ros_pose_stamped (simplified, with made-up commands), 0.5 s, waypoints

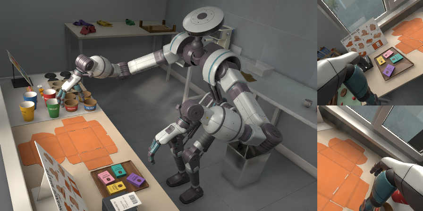R 861 -235 903, -12 0 -99, 99 0 -12, 109, tips 22 -7 153, 30 123 154, 6 123 154. L 660 486 957, -4 0 -100, -100 0 4, 110, tips 22 7 153, 30 -123 154, 6 -123 154. Base. Camera 1297 1310 1784, -50 -72 -48, -85 52 11
right_pose: {position: {x: 0.8610, y: -0.2352, z: 0.9025}, orientation: {x: -0.705, y: -0.707, z: 0.043, w: 0.043}}
right_gripper: {position: 0.1093}
right_thumb: {thumb_x: 0.0215, thumb_y: -0.0065, thumb_z: 0.1529}
right_index: {index_x: 0.0299, index_y: 0.1230, index_z: 0.1545}
right_middle: {middle_x: 0.0058, middle_y: 0.1233, middle_z: 0.1545}
left_pose: {position: {x: 0.6595, y: 0.4856, z: 0.9570}, orientation: {x: 0.708, y: -0.706, z: -0.016, w: 0.015}}
left_gripper: {position: 0.1095}
left_thumb: {thumb_x: 0.0216, thumb_y: 0.0065, thumb_z: 0.1530}
left_index: {index_x: 0.0298, index_y: -0.1234, index_z: 0.1543}
left_middle: {middle_x: 0.0058, middle_y: -0.1234, middle_z: 0.1544}
base: {forward: 0.0000, left: 0.0000, turn_left: 0.000}

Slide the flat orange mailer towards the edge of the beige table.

right_pose: {position: {x: 0.8713, y: -0.2349, z: 0.8780}, orientation: {x: -0.708, y: -0.704, z: 0.043, w: 0.044}}
right_gripper: {position: 0.1094}
right_thumb: {thumb_x: 0.0216, thumb_y: -0.0070, thumb_z: 0.1528}
right_index: {index_x: 0.0298, index_y: 0.1227, index_z: 0.1547}
right_middle: {middle_x: 0.0058, middle_y: 0.1235, middle_z: 0.1545}
left_pose: {position: {x: 0.7314, y: 0.3926, z: 0.9176}, orientation: {x: 0.708, y: -0.705, z: -0.020, w: 0.024}}
left_thumb: {thumb_x: 0.0216, thumb_y: 0.0070, thumb_z: 0.1528}
left_index: {index_x: 0.0298, index_y: -0.1228, index_z: 0.1546}
base: {forward: 0.0001, left: 0.0001, turn_left: 0.000}
